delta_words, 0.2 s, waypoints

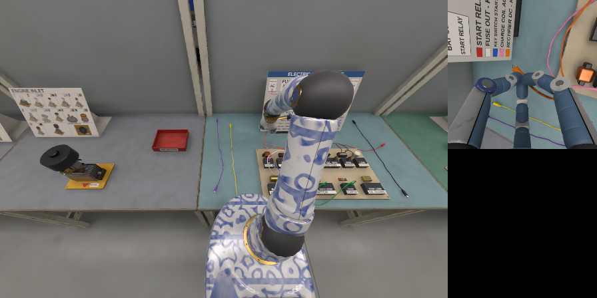R 249 619 579, 20 89 41, -37 46 -81, 1, tips 0 -8 147, 7 4 143, -8 4 144. Base. Head 0 55. Camera 769, 0 82 57, 100 0 0

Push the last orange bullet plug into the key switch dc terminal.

R right 30 up 4 near 42 tipnear 5 cw 15 tipleft 4 close 1t500501500i488496492m512498494 B500500500
